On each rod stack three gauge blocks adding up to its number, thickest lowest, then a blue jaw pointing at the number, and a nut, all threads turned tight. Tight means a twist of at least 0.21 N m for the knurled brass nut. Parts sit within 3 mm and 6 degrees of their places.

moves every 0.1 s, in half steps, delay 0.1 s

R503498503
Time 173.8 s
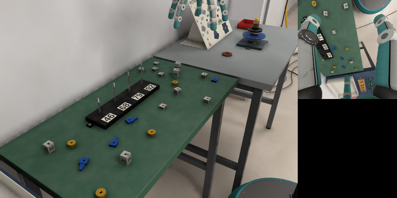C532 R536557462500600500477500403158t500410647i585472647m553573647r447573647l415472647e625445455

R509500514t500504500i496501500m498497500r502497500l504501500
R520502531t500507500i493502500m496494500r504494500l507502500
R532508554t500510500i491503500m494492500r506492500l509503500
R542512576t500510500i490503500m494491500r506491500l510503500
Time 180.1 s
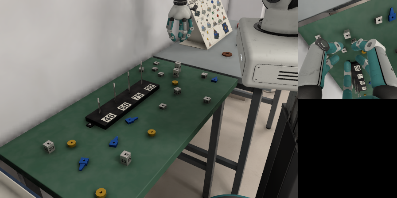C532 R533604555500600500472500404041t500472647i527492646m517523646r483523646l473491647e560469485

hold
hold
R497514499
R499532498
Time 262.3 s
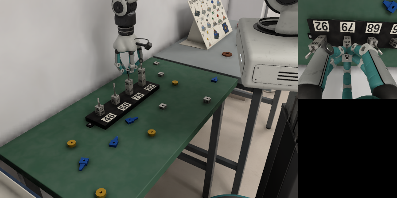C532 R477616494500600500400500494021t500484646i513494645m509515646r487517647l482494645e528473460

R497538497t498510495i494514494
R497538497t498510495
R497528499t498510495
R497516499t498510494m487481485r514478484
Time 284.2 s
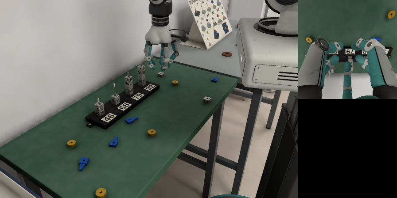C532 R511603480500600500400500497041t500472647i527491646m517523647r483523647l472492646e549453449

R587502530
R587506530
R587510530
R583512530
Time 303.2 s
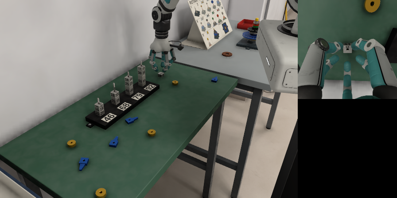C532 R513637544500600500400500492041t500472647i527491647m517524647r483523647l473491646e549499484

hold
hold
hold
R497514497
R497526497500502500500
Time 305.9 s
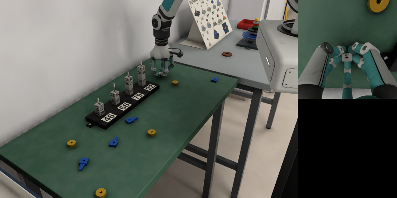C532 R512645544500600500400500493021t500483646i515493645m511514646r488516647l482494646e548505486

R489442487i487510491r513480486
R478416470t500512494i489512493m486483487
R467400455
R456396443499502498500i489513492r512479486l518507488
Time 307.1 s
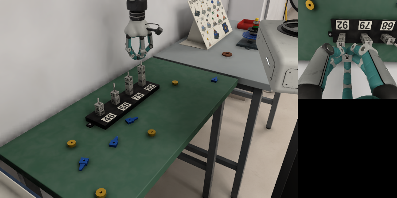C532 R485607506500600501400500496020t500484645i512493644m510515646r487517647l482494645e542475458

R423516398498502501500t499511494i492515493r513477485l519508488
R426522401
R439526418
R457528445
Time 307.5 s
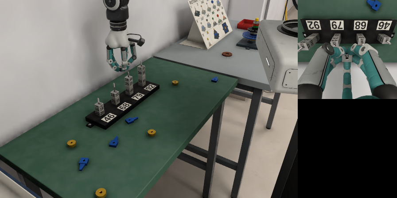C532 R470609484500600500400500498020t500485645i513494645m509515646r487517647l482494646e533478448

R477522472
R490512491t499510495i493515493m487481486r514477484l519510488
hold
hold
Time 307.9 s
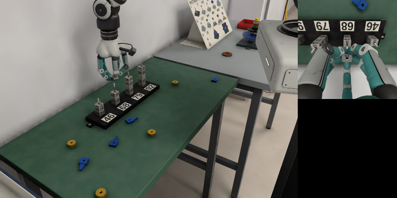C532 R464613476500600500400500497020t500484645i513494645m509515646r487517647l482494646e529481445

hold
R499512496500498500500
R501520496500496500500t499510495
R499522496502494499500t499510495l519511488
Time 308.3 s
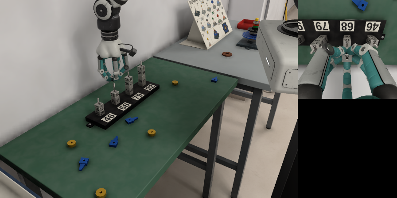C532 R465615476500600500400500497020t500484646i513494645m509515646r487517647l482494646e529482445

R497518497t499510495i493514494
R497514497t499510495l519511487
R497512499t498509495r514477483
Rt498509495
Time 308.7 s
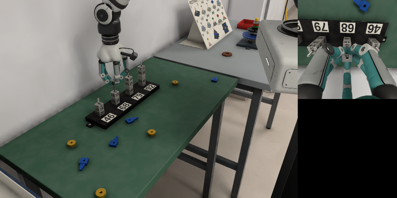C532 R465618476500600500400500494020t500484646i513494645m509515646r487517647l482495646e528483445

R497506499t498509495i494514494l519511487
Rt498509495
Rt498509495
R496506499t498509495r514476483l519512487
R496516499t498509495
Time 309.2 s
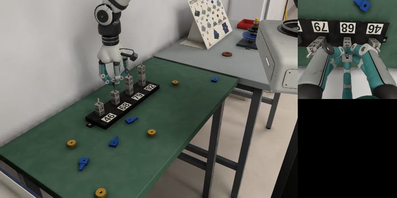C532 R465618476500600500400500494020t500484646i513494645m510515646r487517647l482495646e528484445

R497530499t498509495
R497538499t498509495
R497538499t498509495
R497530497t498509495
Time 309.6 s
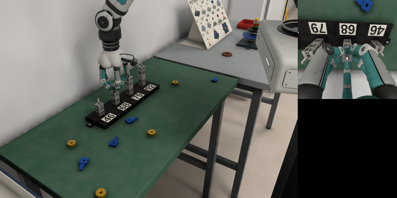C532 R465624476500600500400500494020t500484646i513494645m510515646r487517647l482495646e526487446

R497518497t498508495
R497510499t498508496
Rt498508496l518512487
Rt498508496
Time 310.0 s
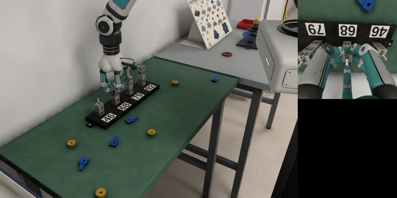C532 R465627476500600500400500494021t500484646i513494645m510515646r487517647l482495646e525489446

Rt498508496i495514495
Rt498506497i494506496m490485490r511481488l514508491
Rt499502499i499504499m496495497r504493497l505503497
Rt500499500i500501500m500501500r499500500l499500500
R497506499499502498500i501501500m500501500r499501500
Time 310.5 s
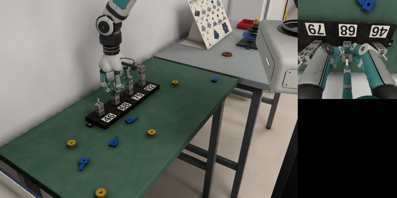C532 R465627476500600500400500494022t500483646i513492645m510515647r487517647l481494646e525490446

Rt500499500i501501500m500501500
Ri502501500l499500500
R495500498t500497500i504500500m501502500r499502500l497499500
R495482498t500492500i509499500m504506499r497505499l493498500
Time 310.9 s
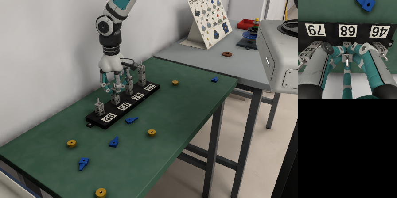C532 R465627476500600500400500495025t500482646i515492645m511517647r486519648l480494646e525490446

R496460495t500488500i513498501m507509499r494508499l490497500
R498440482500502500500i512498501r496506499l491497500
R498434460500504500500m504505500r498503499l495498500
R500466423500514500500r500501500
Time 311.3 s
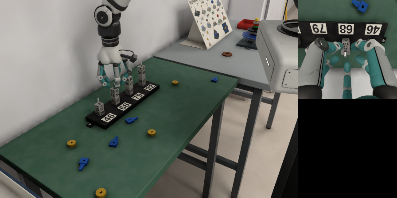C532 R465617473500600500400500496045t500471646i527491646m517524646r481526647l471491646e527484444

R501508391499524498500t500499500r501499500
R498538377499536498500
R499550379499544498500
R500556383500548500500
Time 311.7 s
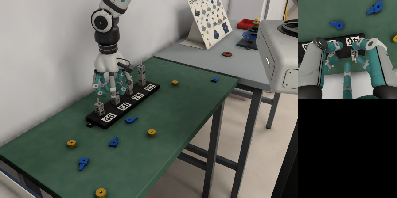C532 R466618451500600500402500517046t500469646i529490646m518525646r482525646l470491646e527479434

R501556385500546500500
R500560389498540501500
R500562400498532501500
R499556432498518501500
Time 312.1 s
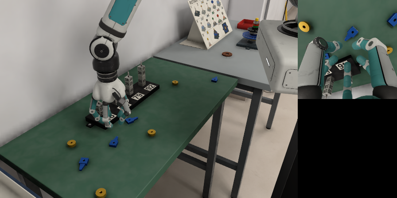C532 R467630426500600501412500548046t500469646i529490646m518525646r482525646l470491646e522484421

R498546465
R498528488
R497512497
R497504499500500500500
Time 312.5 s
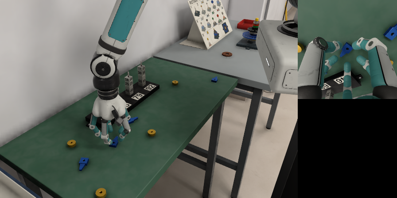C532 R468638420500600500415500552046t500469646i529490646m518525646r482525646l470491646e518491416

hold
hold
R495504498
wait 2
R495506498
hold
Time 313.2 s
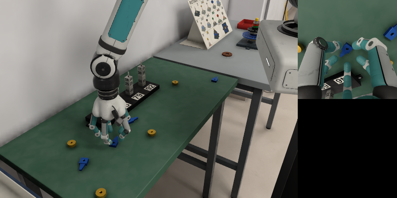C532 R468638420500600500415500552046t500469646i529490646m518525646r482525646l470491646e518491416

hold
hold
R497514499
R496526499
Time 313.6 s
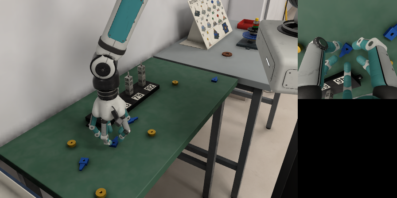C532 R467638419500600500415500552046t500469646i529490646m518525646r482525646l470491646e518491416

R496536499
R496536499
R496528499
R497520499
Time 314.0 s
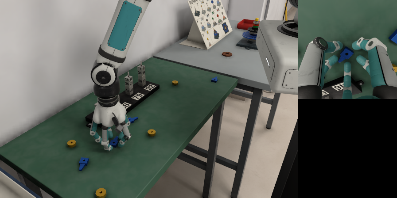C532 R467645420500600500415500552046t500469646i529490646m518525646r482525646l470491646e516496416

R497512497
hold
Rl500500501
Rt500499501i501500501
Rt500500501i500500501m500499501
Rt500504500i496501500m498496500r503497500l504501500
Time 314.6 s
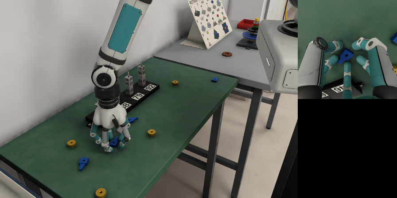C532 R467645420500600500415500552045t500469646i529490646m518525646r482525646l470491646e516497416

Rt500505500l505501500
Rt500505500i495502500m497495500r503496500
Rt500505500i496502500r502496500l505501500
Rt500505500i496502500m497496500r502496500l505501500
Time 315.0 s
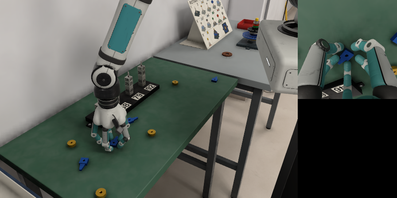C532 R467645420500600500415500552037t500474647i525492646m516522646r485522646l474492646e516497416

Rt500505500i495502500m497496500r503496500l505501500
Rt500505500m497496500r503496500l505502500
Rt500505500i495501500m497496500r503496500l505502500
Rt500505500i495501500m497496500r499500500l500501500
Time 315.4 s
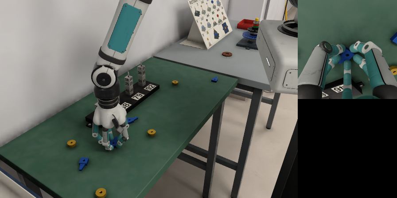C532 R467645420500600500415500552027t500479647i520494647m513518647r487518647l478492647e516497416

Rt500500499i498501500m497496500r499500500l499500500
Rt500503498i496501498m498496498r503495498l505502498
Rt500509495i488504493m493489493r510487493l515505493
Rt500517492i480507488m489483488r515481487l523508487
R499506498t500518490i477507485m487481485r515479485l524509485
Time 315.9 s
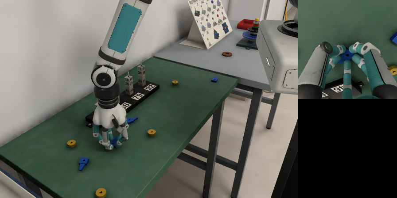C532 R467645420500600500415500552023t500481646i518494647m511515647r488517647l480493647e516497416

R497492499
R496472501499506498500r513480486
R490452519500534500500l522508487
R481442537500566500500
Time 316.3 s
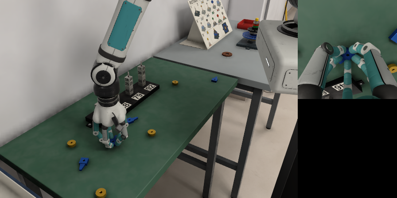C532 R467643420500600500415500553021t500482646i518494646m510515646r489517646l481493646e517495416

R473442554499586498500
R468444565499594498500
R468448569500598500500
R468450569500600500500
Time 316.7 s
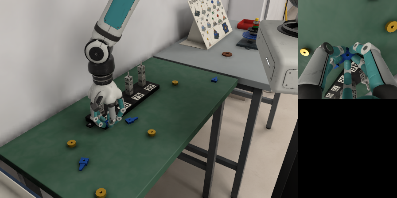C532 R462629431500600499459501591021t500482646i518494646m510515646r489517646l481493646e520487423

R466456572502600499500
R463464575502600499500
R465478574500600500500
R469492568500596500500
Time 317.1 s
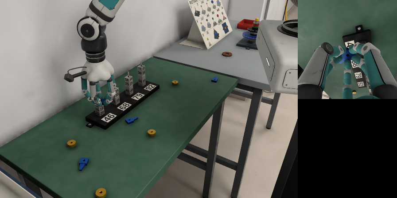C532 R456619447500600500533500594021t500482646i518494646m510515646r489517646l481493646e522485430

R477508549500574500500
R484520527502548499500
R491516510502522499500
R496508501500506500500
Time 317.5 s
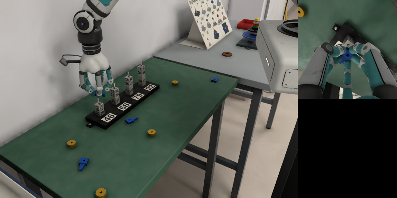C532 R451619458500600500578501563021t500482646i518494646m510515646r489517646l481493646e521490436

hold
Rm489481487r512479486l522508486
R495506498
R499512496502496499500
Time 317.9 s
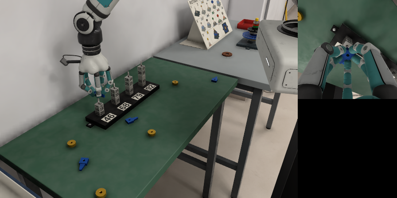C532 R451620458499600499580501560021t500482646i518494646m510515646r489517646l481493646e521490436

R500518494502494499500
R500518494
R499518496500498500500
R497516499
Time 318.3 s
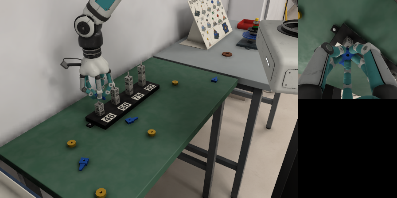C532 R451622458500600500578500562021t500482646i518494646m510515646r489516646l481493646e520491436

R496514499
R496510499
hold
hold
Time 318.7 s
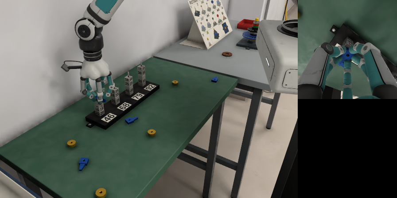C532 R452624458499600500578500563021t500482646i518494646m510515646r489516646l481493646e520493436

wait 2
R497518497
R497530497
R497530499
R497522499
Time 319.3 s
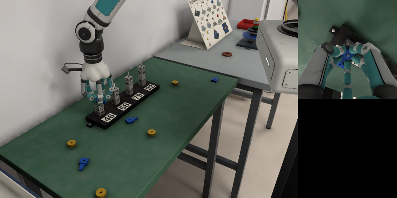C532 R451627458499600500578500563021t500482646i518494646m510515646r489516646l481493646e519495436

hold
Ri477506486m490480486l522509486
hold
hold
R497508497499498498500t500508496i488503494m494490494r506489494l512505494
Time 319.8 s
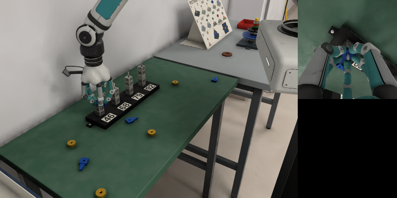C532 R452629458499600500578500563021t500482646i518494646m510515646r489516646l482493646e518496436

Rt500501500i500501500m499500500r500499500l501500500
Rt500499500i501500500m500501500r499500500l499500500
Rr499500500
Rt500499499i500500499m500500499r499500499l499500499
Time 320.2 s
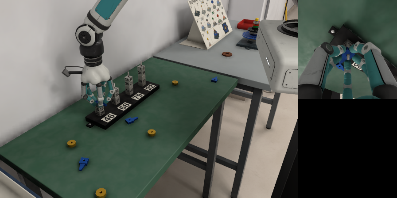C532 R451629458500600500577500563025t500481647i520494647m511517647r488518647l480492647e518496436

R497504499500498500500i500500499m501500499r499500499
R497486499t500495500i504498500m503503500r497503500l495499500
R496466495t500489500i508497500m506507500r494507500l490498500
R494450472i510496500m507508500r494508500
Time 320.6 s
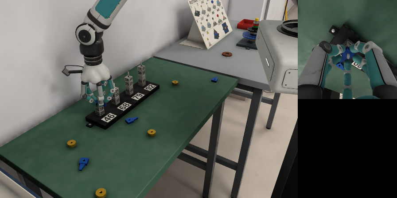C532 R452627458500600500577500564029t500478646i522493646m513518646r487519646l478492646e519495436

R490452444i506498500m505506500r496505500l494499500
R487478411500496500500
R483508389499494498500
R483528381499492498500
